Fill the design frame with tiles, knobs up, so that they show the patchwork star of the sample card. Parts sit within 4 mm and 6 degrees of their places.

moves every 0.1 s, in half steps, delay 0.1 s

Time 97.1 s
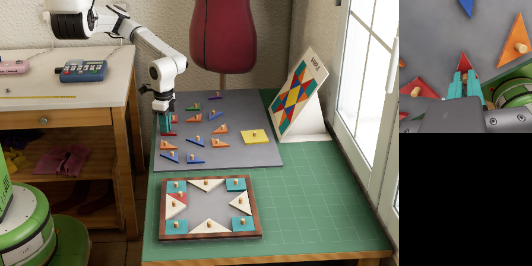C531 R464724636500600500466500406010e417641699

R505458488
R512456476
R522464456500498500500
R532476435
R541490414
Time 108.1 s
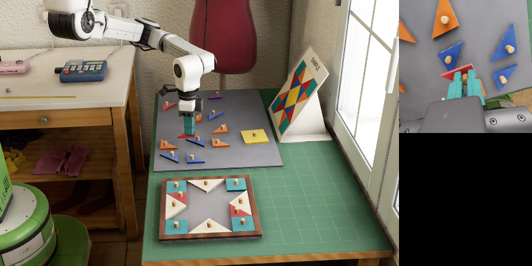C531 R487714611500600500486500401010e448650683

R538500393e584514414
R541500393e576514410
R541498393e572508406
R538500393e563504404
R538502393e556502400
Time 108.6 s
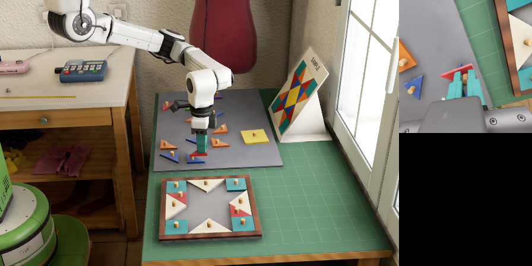C531 R498714582500600500486500401010e471654660

R538504396e549500402
R539506402e541498406
R534508416e530498418
R526508433e520498433
R518508455e513498454
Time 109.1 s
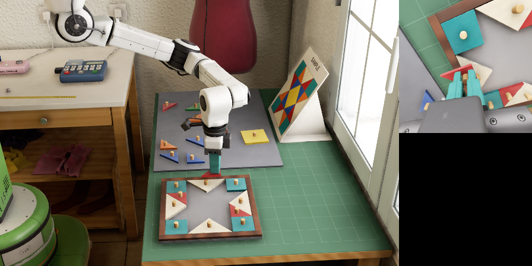C531 R507715556500600500485500401010e483653635

R510506472
R508504488
hold
R500498500
hold
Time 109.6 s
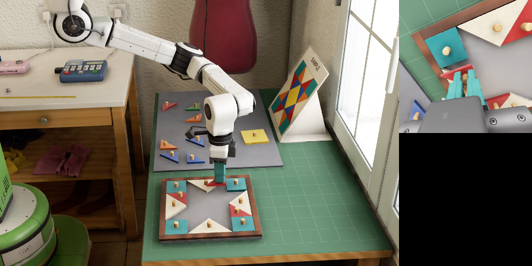C531 R510717549500600500485500401010e485653628

hold
R500512500
R500526500
R500530500
R502522501
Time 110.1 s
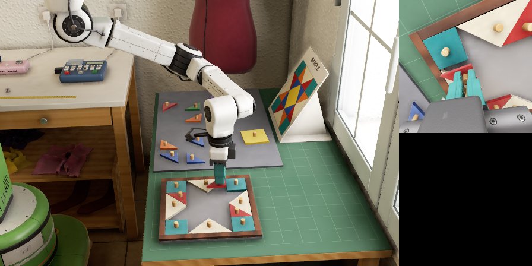C531 R510719549500600500485500401010e484655627

R500516503
R500510506
R502506507
R502504504500500500510
hold
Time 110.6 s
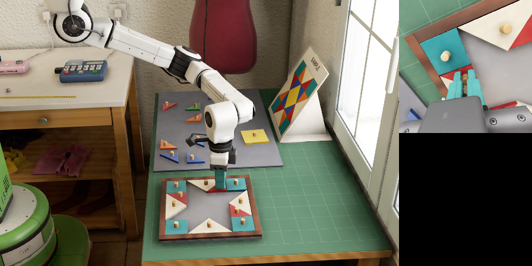C531 R511723550500600500485500401010e483657628

hold
hold
hold
hold
hold
hold
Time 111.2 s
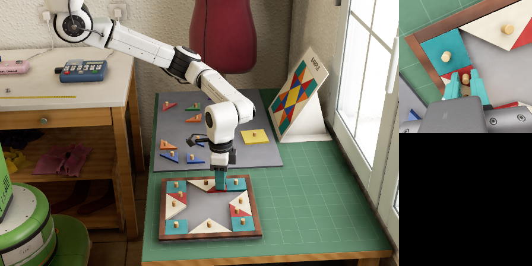C531 R511724550500600500485500401020e483657628

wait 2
R500482500
R499466502
R495456512502498501500
R491458523502498501509
R485470545500498500500e494486547
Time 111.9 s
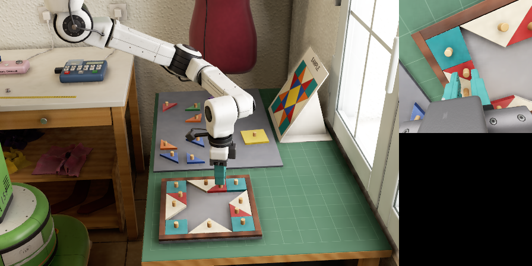C531 R510718551500600500486500401020e484655629

R478486566500496500500e483494567
R470496585e469504583
R464500595500496500500e458508593
R463498602500496500500
R463498602502496501500
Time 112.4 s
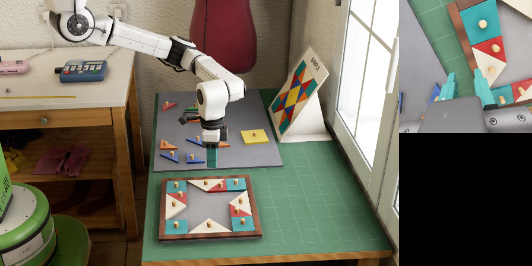C531 R504714569500600500489500401029e478654648

R463500602502496501500
R464502604e434494591
R464500604500496500500e428488588
R463498602e423486582
R463500602500496503500e417486576
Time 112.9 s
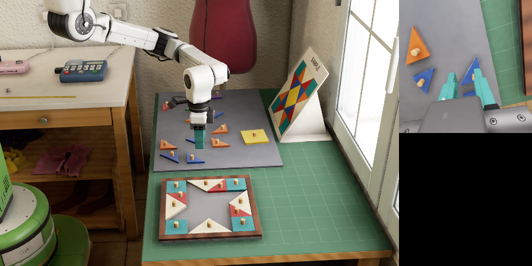C531 R494714596501600500492500400029e461654672

R464500604500496503500e414482571
R464500604502496501500e409478567
R463498602502496501500e405478559
R463498602500496500500e402472553
R463500602500496500500
